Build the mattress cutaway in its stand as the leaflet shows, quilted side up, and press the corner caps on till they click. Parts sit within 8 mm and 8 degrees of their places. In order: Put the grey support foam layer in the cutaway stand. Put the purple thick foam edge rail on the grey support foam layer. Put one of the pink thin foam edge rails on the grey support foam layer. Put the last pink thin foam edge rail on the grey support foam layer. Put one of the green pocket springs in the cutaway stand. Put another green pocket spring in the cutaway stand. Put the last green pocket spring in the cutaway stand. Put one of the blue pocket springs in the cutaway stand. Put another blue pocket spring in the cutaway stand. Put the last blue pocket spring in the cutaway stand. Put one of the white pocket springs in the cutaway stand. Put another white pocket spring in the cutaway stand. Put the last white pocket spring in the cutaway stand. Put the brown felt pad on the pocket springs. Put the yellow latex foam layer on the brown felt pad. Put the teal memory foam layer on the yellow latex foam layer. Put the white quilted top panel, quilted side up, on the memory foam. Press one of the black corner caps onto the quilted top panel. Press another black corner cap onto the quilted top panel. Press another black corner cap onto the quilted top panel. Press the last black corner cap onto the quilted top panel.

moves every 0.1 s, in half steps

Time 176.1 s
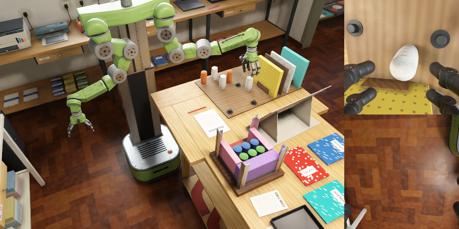C545 R331819536488599492591514539126t518426647i518574647m482574647r482426647e401740582 L617768607507599484460517590063t519539646i518461646m482461646r482539646e538724615

hold
hold
hold
L500512500t500495500i500505500m500505500r500495500
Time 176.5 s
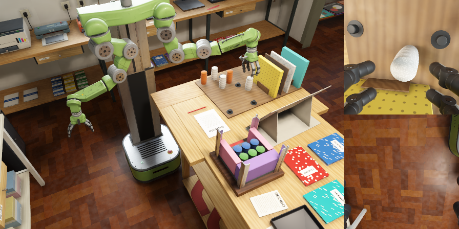C545 R331819536488599492591514539126t518426647i518574647m482574647r482426647e401740582 L617768607507599484460517590062t519539646i518461646m482461646r482539646e538724615

L501526497
L501542497500502500500t500495500i500505500m500505500r500495500
L501550497t500495500i500505500m500505500r500495500
L500544500i500505500m500505500r500495500
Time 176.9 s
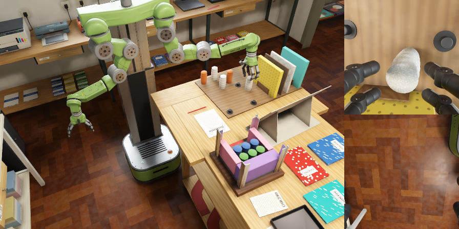C545 R331819536488599492591514539126t518426647i518574647m482574647r482426647e401740582 L618777606506599484461517591049t519532646i518467647m482467647r482533646e538727615

L497528499t500496500i500505500m500505500r500495500
L498512501t500496500i500505500m500505500r500495500
Lt500496500i500505500m500505500r500495500
Lt500496500i500505500m500505500r500495500
